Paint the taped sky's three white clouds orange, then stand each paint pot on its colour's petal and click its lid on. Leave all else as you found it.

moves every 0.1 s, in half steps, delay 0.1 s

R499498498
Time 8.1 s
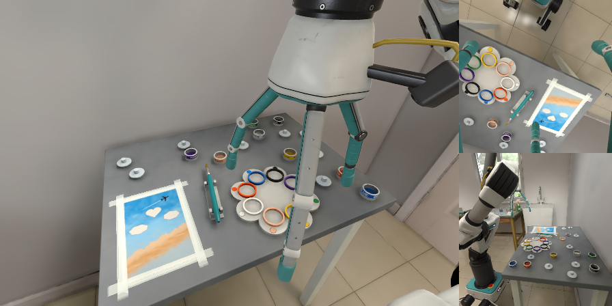C539 R516557301500600500404500470175t500404700i583548700m417548700e588510351

B497504503
B491516509
R495498494 B482530516
B476540522
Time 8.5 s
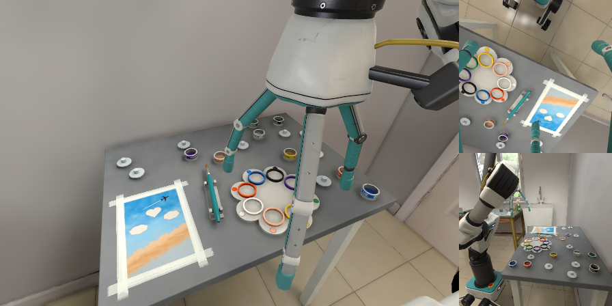C539 R512557296499600499405499468175t500404700i583548700m417548700e580510345

B474542524
B477536521
B484524514
R515496505
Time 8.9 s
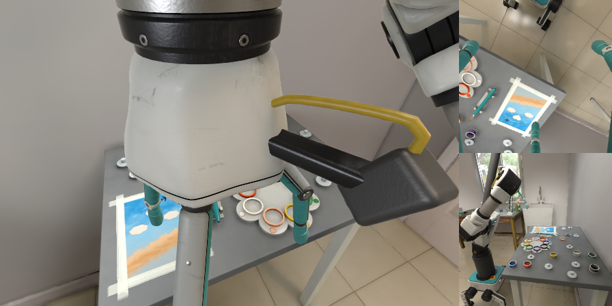C539 R492558275501600500407501462175t500404700i583548700m417548700e562509331

hold
hold
hold
hold
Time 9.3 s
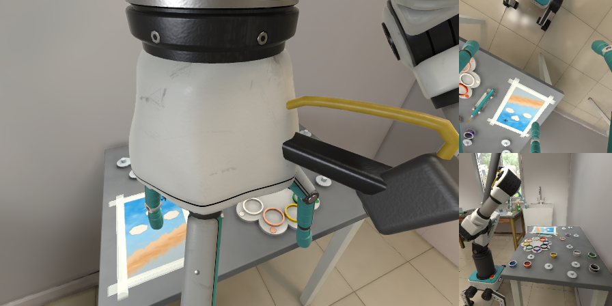C539 R497557277499600500407499462175t500404700i583548700m417548700e564510333

hold
hold
hold
hold
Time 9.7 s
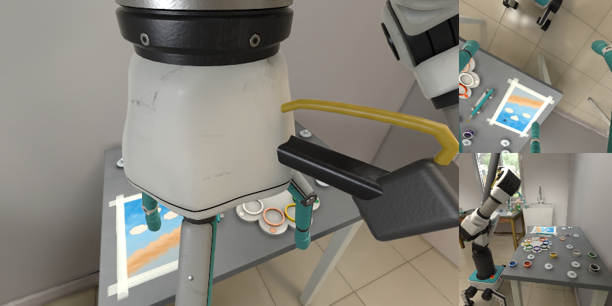C539 R495557276500600500407500462175t500404700i583548700m417548700e562510332

hold
R500500500
R496504511t500506500i495497500m505497500
R495512528t500512500i490494500m510494500
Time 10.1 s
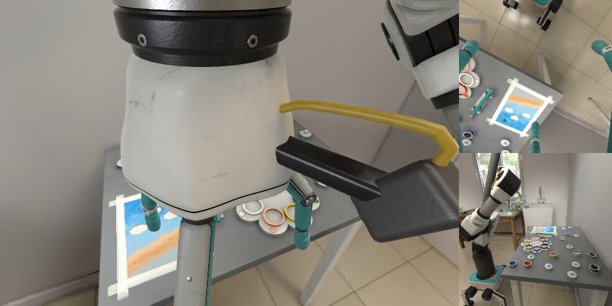C539 R495557277500600500407500462175t500405700i582547700m418547700e563510332

R494524556500502500500t500512500i490494500m510494500
R492534582500506500500t500511500i491495500m509495500
R490544604500508500500t500511500i490495500m510495500
R487548615502510499500t500511500i490495500m510495500e531556553
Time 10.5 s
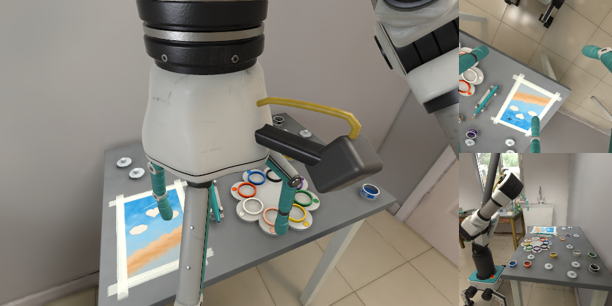C539 R494562287500600499407500464149t500420700i570540700m430540700e564514336

R488550620502510499500t500511500i491495500m509495500e537550548
R486550621503510500500t500511500i491494500m509494500e546530534
R488552620501510502500t500511500i491494500m509494500e545526530
R488554620501510502500t500511500i490494500m509494500
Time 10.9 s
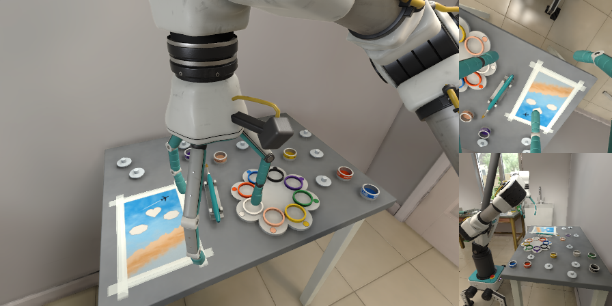C539 R492571310500600500405500470116t500436700i556532700m444532700e572522345

R488558620500510500500t500511500i490494500m510494500
R487562618503510500500t500511500i490494500m510494500
R489570611503510500500t500511500i490494500m510495500
R488578604503510500500t500512500i490494500m510494500e514558531
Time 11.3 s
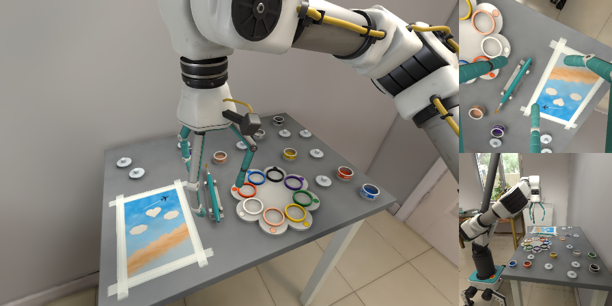C539 R490580328500600499403500475091t500449700i545526700m454526700e575528350

R490584591t500512500i490494500m510494500e512560529
R492586576503506500500t500512500i489494500m510494500e510558526
R494574553t500512500i489494500m511494500e507548520
R496556532t500513500i489494500m511494500
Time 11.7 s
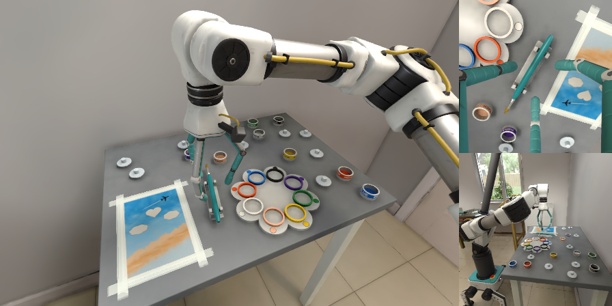C539 R488596344500600500402500479058t500466700i531518700m468518700e577540355

R496532514t500512500i489494500m511494500
Rt500506500i495497500m509495500
Rt500504500i495497500m505497500
R499498498t500504499i496498499m504498499
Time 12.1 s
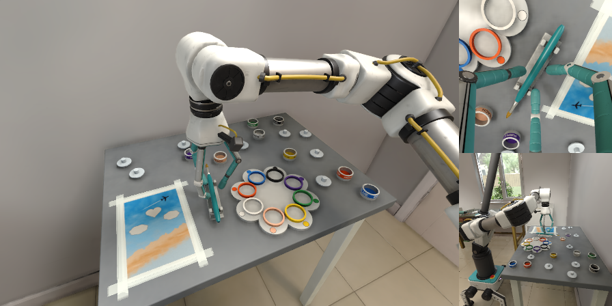C539 R488601346500600500402500480035t500477700i522512700m479512700e578542356

Rt500509498i489494497m509495497
Rt500499500i499499500m501500500
Rt500497501
Rt500495501
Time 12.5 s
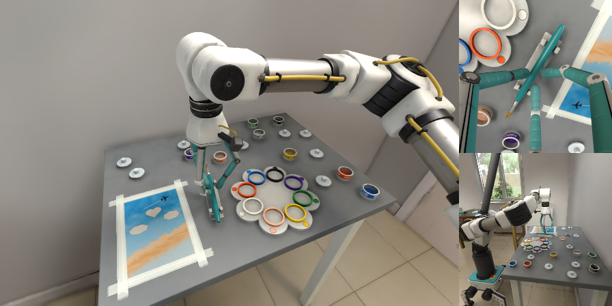C539 R488600347500600500402500480027t500480699i517510699m483510699e578542356

R498496494
hold
hold
hold
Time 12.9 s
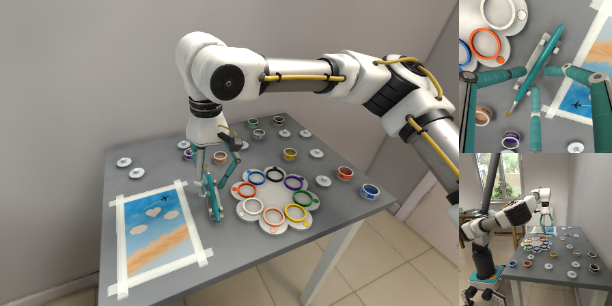C539 R488600346500600500402500480030t500479700i518510700m482511700e578542356

hold
R499510498
R499522498499498498500
R499528498
R499526498
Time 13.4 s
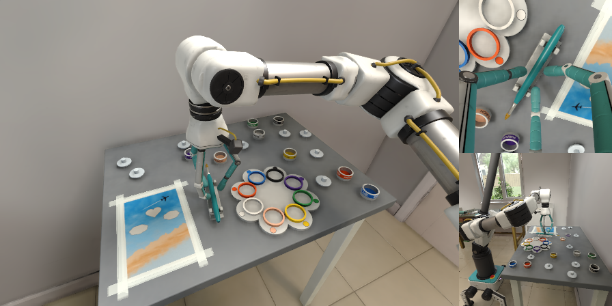C539 R487602346500600500402500479030t500479700i518510700m482511700e578543356

hold
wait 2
R499500498
hold
hold
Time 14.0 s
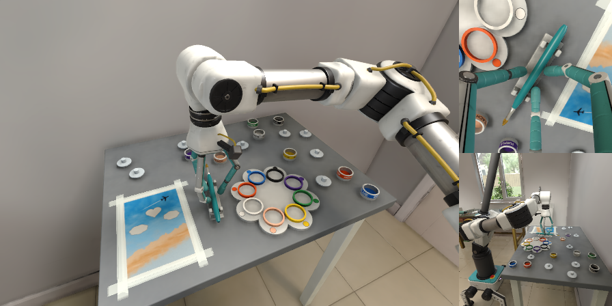C539 R487605346501600500402500479030t500479700i518510700m482511700e577545357

hold
Rt500503500i497499500m502498500
R500498497501502502500t500508500i492496500m507495500
Rt500504500i498499500m502498500
Rt500505499i493496498m507496498
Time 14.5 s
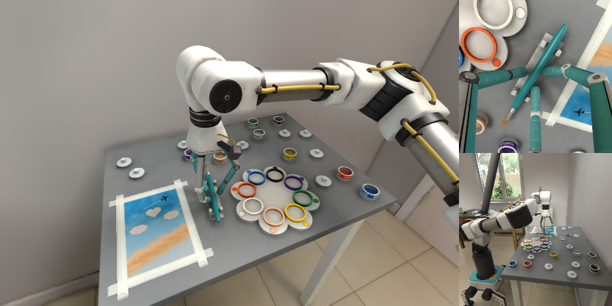C539 R487606346500600500402500479020t500484700i514508700m486508700e578545357

R499498498500500500500t500511496i487492494m514492494
R499498498t500517494i479488491m521488491
hold
Rt500516495i487490495
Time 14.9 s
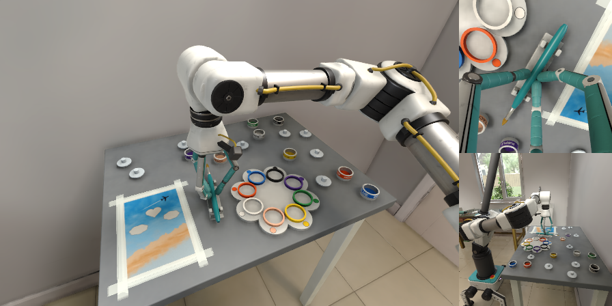C539 R487605346500600500402500480006t500486699i505505696m495505696e578545357

hold
hold
R502482499i488490494
R507466496
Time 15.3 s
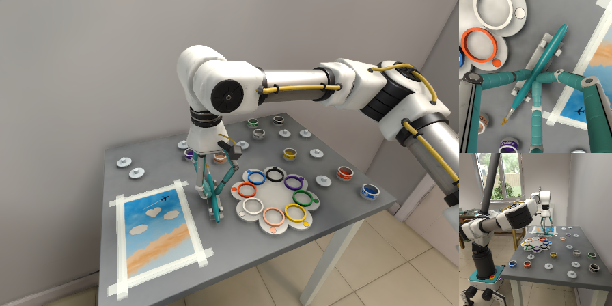C539 R487605346500600500402500479006t500487699i504506697m495505696e578545357

R529442496497502500500
R553430494493506501500e550472496
R575436495484512500500
R588448494476518503500
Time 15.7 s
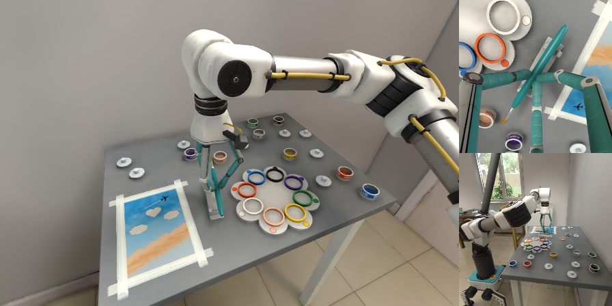C539 R493597346500600498402499481006t500487699i504506697m495506696e585540356

R595462496471522504500
R598468499470524505500
R601468499470524505500
R601468499468524506500e612522492
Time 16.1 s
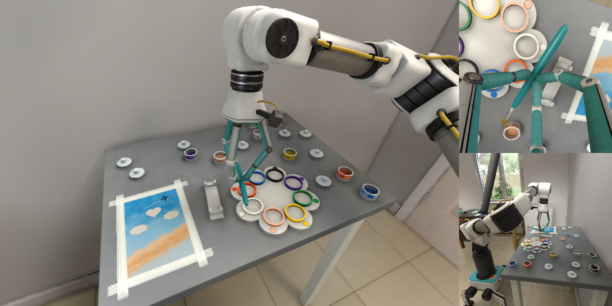C539 R509590345496598482400494494006t500487699i504506697m495506696e603543357

R602470504468524506500
R603472505470524508500
R604472507471524509500
R606474508471524509500
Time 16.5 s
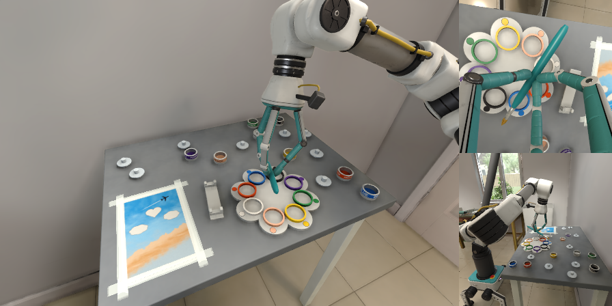C539 R523586345489594468401491508006t500487699i504506697m495506696e618546355

R607474510471524512500e616536459
R610476510471524512500
R613476510472524514500
R613478510473524515500
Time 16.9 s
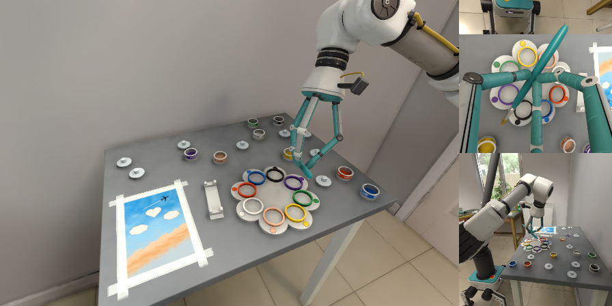C539 R543581346475585454404486526006t500487699i504506697m495506696e642553347

R616478510473524515500
R617482512475522517500
R616492508478520514500
R606506505484516512500
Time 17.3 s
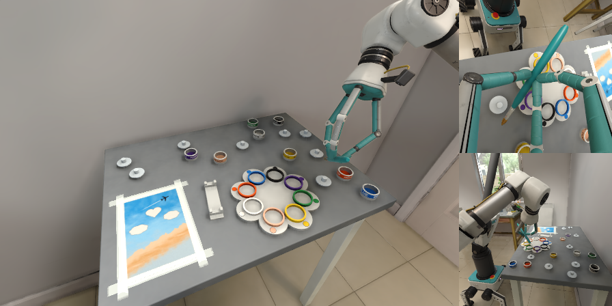C539 R559577348462576447410483539006t500487699i504506697m495506696e655559338

R577524499
R544532499e532516467
R516528497e515508484
Re506504495
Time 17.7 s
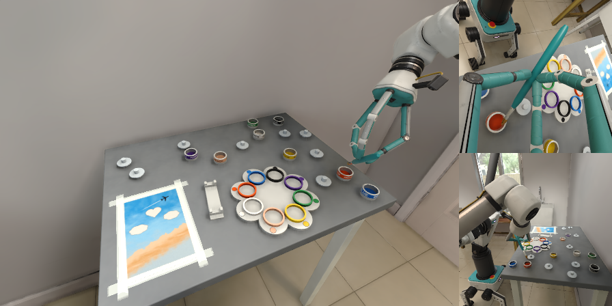C539 R574581349454569444414481547006t500487699i504506697m495506696e667564328

hold
hold
hold
hold
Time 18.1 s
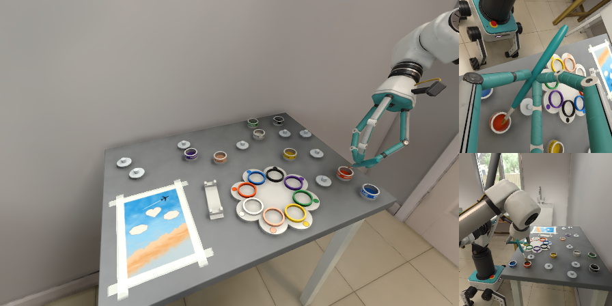C539 R574582349454570444414481547006t500487699i504506697m495506696e667564328

R495518504
R494536508
R494544511
R494536508
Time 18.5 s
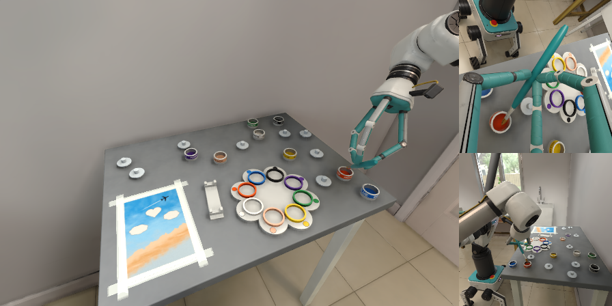C539 R574586350455570444414481547006t500487699i504506697m495506696e667565328

R500520503
R506506498
R512498495m513490494
R510496494
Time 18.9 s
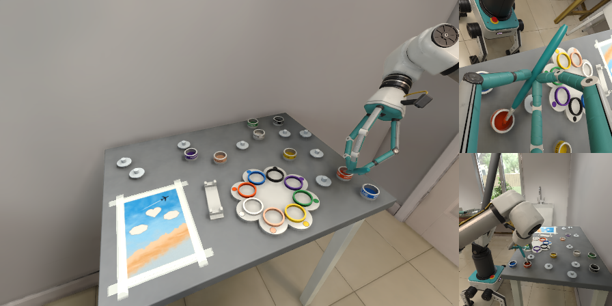C539 R574589351455570444414481547006t500487698i504506697m495506696e667566327

R502498496
R492498499
R487498501
hold
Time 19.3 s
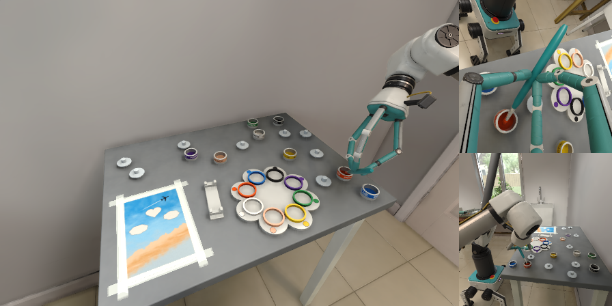C539 R575589350455570444414481547006t500487698i504506697m495506696e668566327

hold
hold
R502490496
R502480493
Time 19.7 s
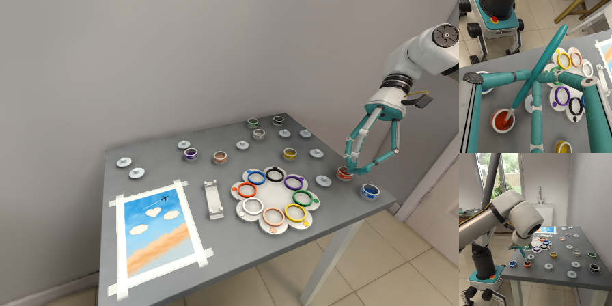C539 R574589351455570444414481547006t500487698i504506697m495506696e667566328

R502464490
R499452487
R492448488
R484448488e483480515
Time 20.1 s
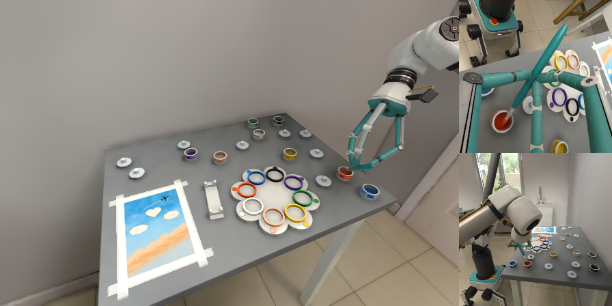C539 R574584349455570445414481547006t500487698i504506697m495506697e666565328

R457458482499494498500e470476529
R425466472500488497500
R400482465502482496500
R389492459505476493500
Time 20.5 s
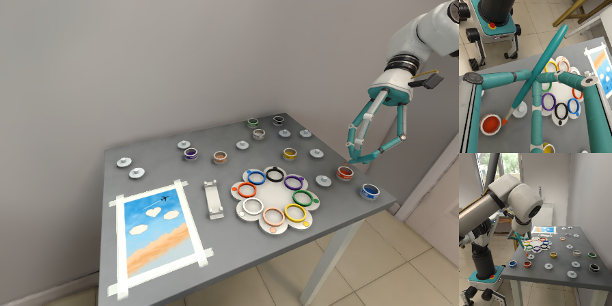C539 R566577346458570443412482543006t500487698i504506697m495506697e660560335

R387498456505472493500
R387500453506470492500e403472569
R385502454508470493500e395472565
R388502454508470493500e390470559
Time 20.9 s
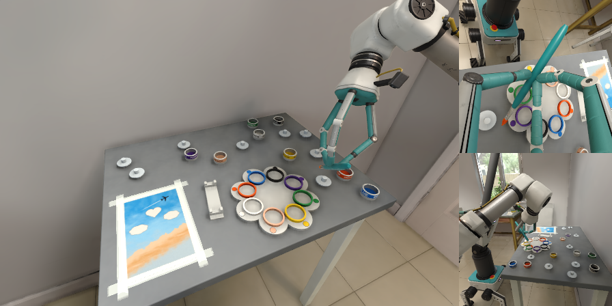C539 R549578339471574439405485528006t500487698i504506697m495506697e644556346

R388502454506472495500e387474554
R389502456506472495500
R389502456509470495500
R391502455509470495500
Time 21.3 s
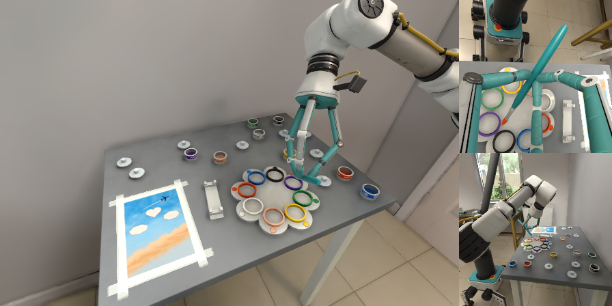C539 R531579332484577438401488511006t500487698i504506697m495506697e623551355

R392502456509470495500e366478527
R394504458509470495500e364478518
R394504458509470495500e362480509
R392504456507470496500e360482501
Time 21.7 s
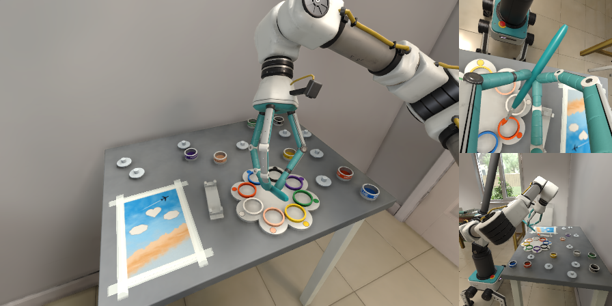C539 R516579326496580440401491495006t500487698i504506697m495506697e605547358

R394504458509470498500
R395502459509470498500
R395504459510472496500
R395504462510472496500
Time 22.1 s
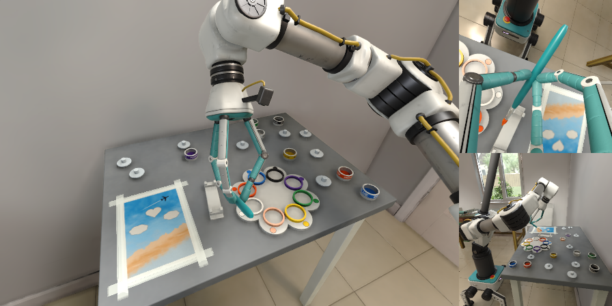C539 R497581319510583445403494474006t500487698i504506697m495506697e575543356

R395506462511472498500e363492456
R398512462510472499500e370494449
R409536466508476501500e388508454
R424560474506482500500
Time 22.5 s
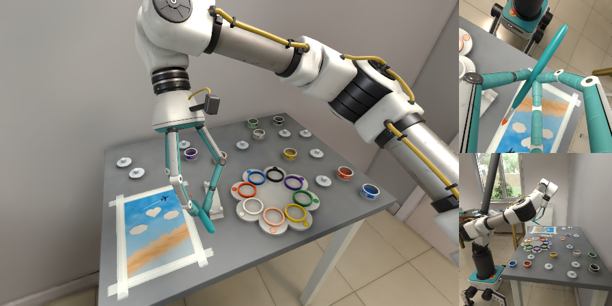C539 R482582314519585451408498460006t500487698i504506697m495506697e557542350

R450568483
R472558490
R490536495
hold
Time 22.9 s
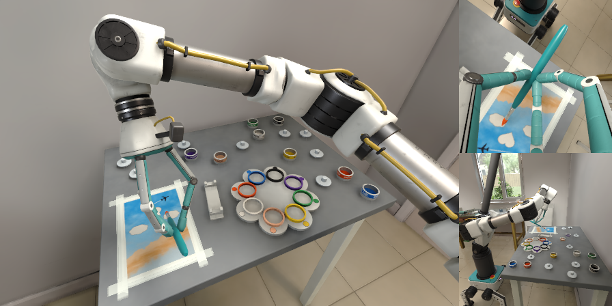C539 R472593311523586454412499453006t500487698i504506697m495506697e546547346

hold
hold
hold
R500506497
R503512497502500499500
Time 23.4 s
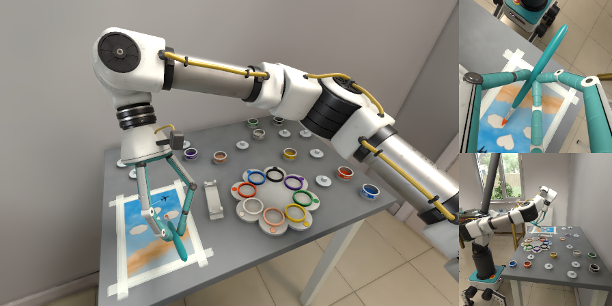C539 R472595311522586455412498453006t500487698i504506697m495506697e546548347

R507514502
R511506506
R516500510
R518498508
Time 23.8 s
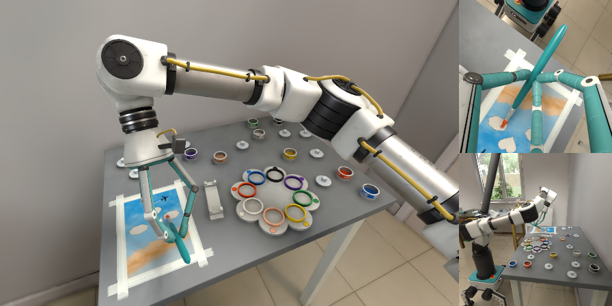C539 R473597312523586455412499453006t500487698i504506697m495506696e548549348

R518498505
R515498502e517496507
R514498498e514498507
R512498495
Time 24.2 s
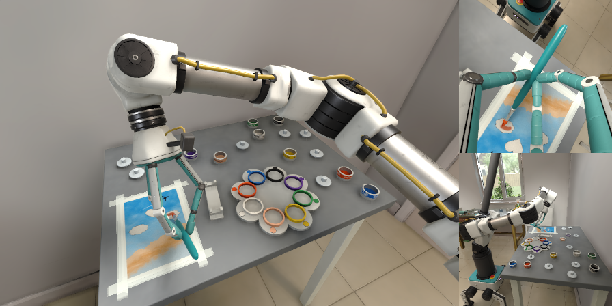C539 R476597313523586455412499453006t500487698i504506697m495506696e551548349

R503498492
R498498491
R491498489
R485498489
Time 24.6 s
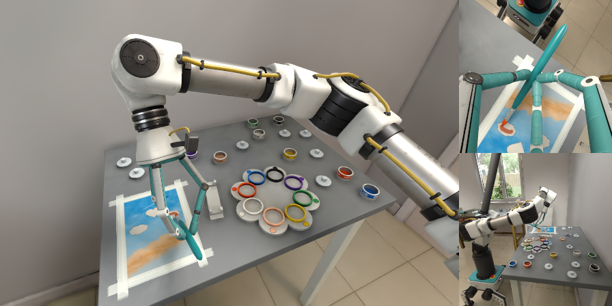C539 R477596312523586455412499453006t500487698i504506697m495506697e551548349

R481500487
R479500489
R481498487
R484498488
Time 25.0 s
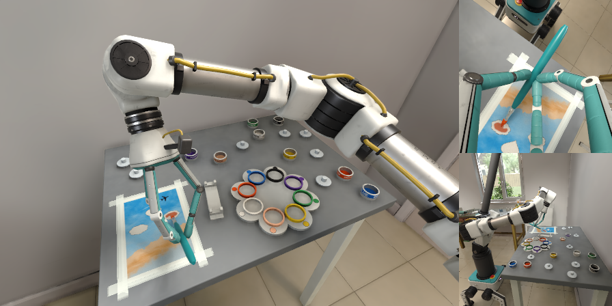C539 R474597311523586455412499453006t500487698i504506697m495506696e548548348

R485498489
R486498493
R490498501
R493498504
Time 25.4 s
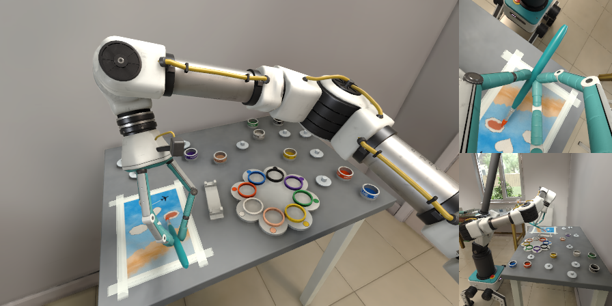C539 R472597310523586455412499453006t500487698i504506697m495506697e545549346

R497498508
R499498511
R505498512
R509498511
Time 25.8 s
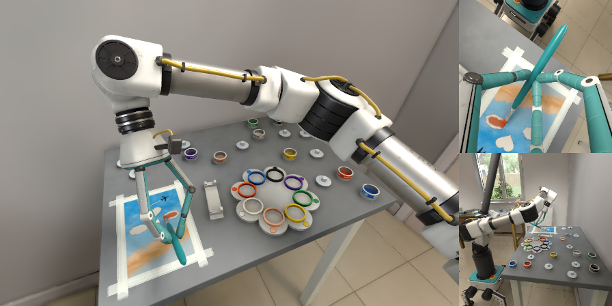C539 R471597312523586455412499453006t500487698i504506697m495506697e545549346

R512498508
R514498509
R515498508
R517498504e514496507
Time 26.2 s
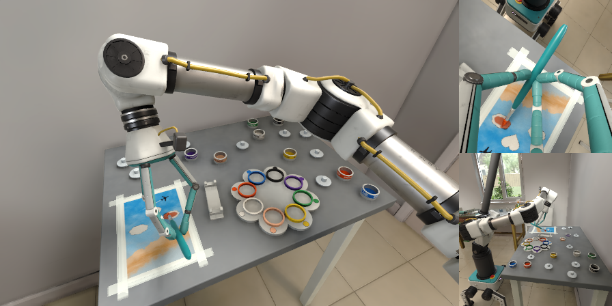C539 R473596314523586455412499453006t500487698i504506697m495506697e548549348

R517500501e514496507
R517498498e515500508
R516498497
R514498495
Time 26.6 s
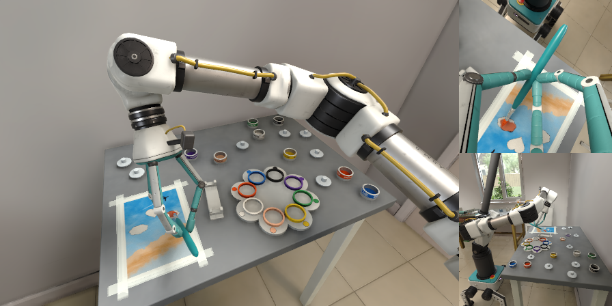C539 R476597314523586455412499453006t500487698i504506697m495506697e551548349

R511498491
R508498488
R504498486
R498500486
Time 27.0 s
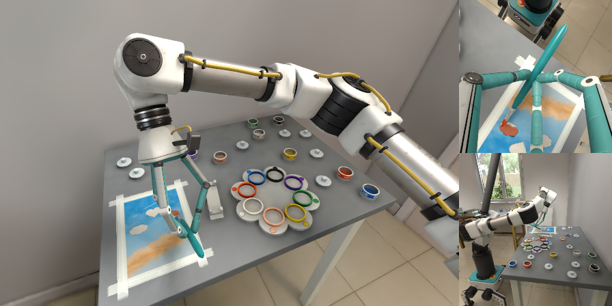C539 R478596313523586455412499453006t500487698i504506697m495506697e552548350

R494498484
R488498484
R484498485
R478498487
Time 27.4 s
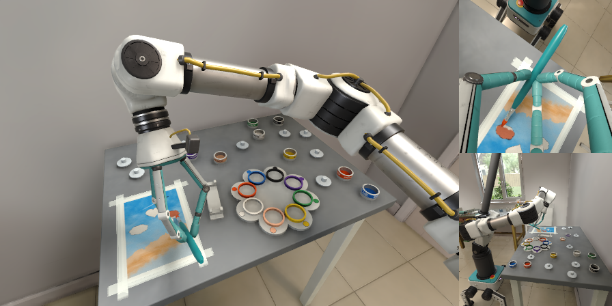C539 R478597311523586455412499453006t500487698i504506697m495506697e551548350

R475498487
R475498490
R482492492
R488486492
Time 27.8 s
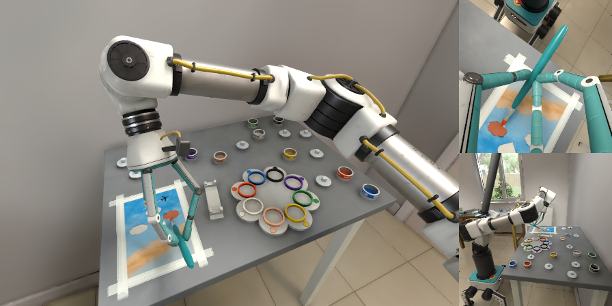C539 R473596310523586455412499453006t500487698i504506697m495506697e547549347

R482484489
R471486483e470490478
R456492474
R448496468
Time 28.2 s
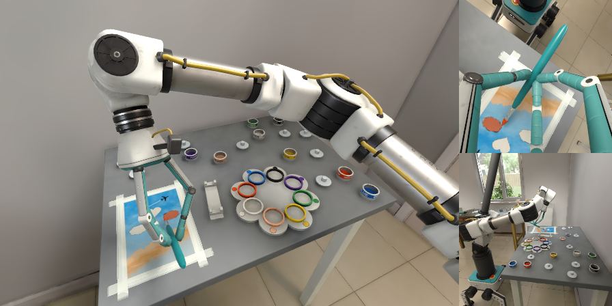C539 R470594308523586455412499453006t500487698i504506697m495506697e543547344

R448500468
R452504473501500502500
R467502481
hold
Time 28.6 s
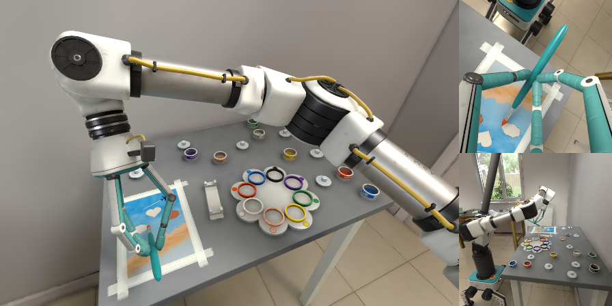C539 R462595303523586455412499453006t500487698i504506697m495506697e535547339

hold
hold
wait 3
R503500497
hold
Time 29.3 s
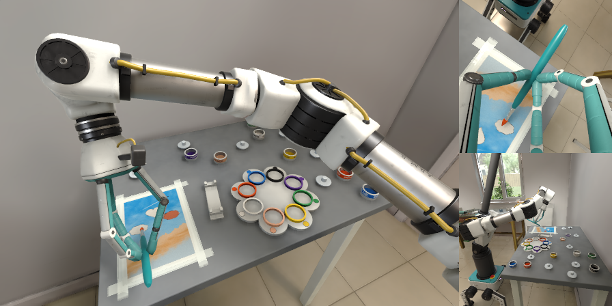C539 R460595303523587455412499453006t500487698i504506697m495506697e535547338

hold
R502498499
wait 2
R500504497
R497510497
